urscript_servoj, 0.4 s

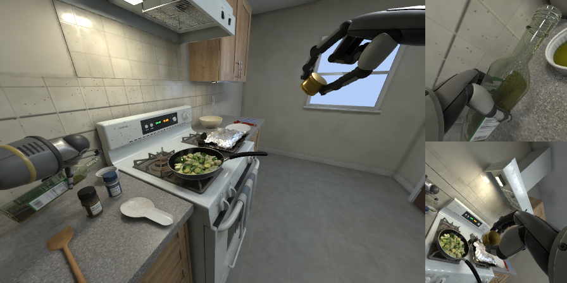R joints 135 48 -81 113 -78 35 -166, 533 9 447, 36 53 -77, 30 71 64, 24, tips 13 21 104, 21 57 105, 6 58 105, -9 36 47, -19 35 42. L joints 123 100 -108 81 44 -94 78, 347 755 88, -22 4 -97, 18 -98 -8, 58, tips 13 -3 106, 18 -76 107, 4 -72 107, -10 -74 102, -23 -75 92. Torso joints 214. Head 28 22. Camera 223 44 441, 82 43 -37, 47 -88 0
servoj([2.3647, 0.8389, -1.4087, 1.9761, -1.3542, 0.6031, -2.9030]) # right
rq_move(178) # right
set_thumb([0.013, 0.021, 0.104]) # right
set_index([0.021, 0.057, 0.105]) # right
set_middle([0.006, 0.058, 0.105]) # right
set_ring([-0.009, 0.036, 0.047]) # right
set_little([-0.019, 0.035, 0.042]) # right
servoj([2.1499, 1.7380, -1.8856, 1.4222, 0.7708, -1.6373, 1.3612]) # left
rq_move(71) # left
set_thumb([0.013, -0.003, 0.106]) # left
set_index([0.018, -0.076, 0.107]) # left
set_middle([0.004, -0.072, 0.107]) # left
set_ring([-0.010, -0.074, 0.102]) # left
set_little([-0.023, -0.075, 0.092]) # left
set_torso([0.214])
set_head([0.4878, 0.3833])

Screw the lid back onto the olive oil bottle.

servoj([2.3646, 0.8416, -1.4080, 1.9785, -1.3535, 0.6030, -2.9029]) # right
rq_move(226) # right
set_thumb([0.017, 0.053, 0.091]) # right
set_index([0.018, 0.041, 0.099]) # right
set_middle([0.005, 0.043, 0.099]) # right
set_little([-0.018, 0.035, 0.042]) # right
servoj([2.1643, 1.7708, -1.8132, 1.4361, 0.7289, -1.5920, 1.2412]) # left
rq_move(118) # left
set_thumb([0.011, -0.036, 0.103]) # left
set_index([0.019, -0.067, 0.108]) # left
set_middle([0.004, -0.056, 0.104]) # left
set_ring([-0.010, -0.073, 0.102]) # left
set_little([-0.023, -0.071, 0.093]) # left
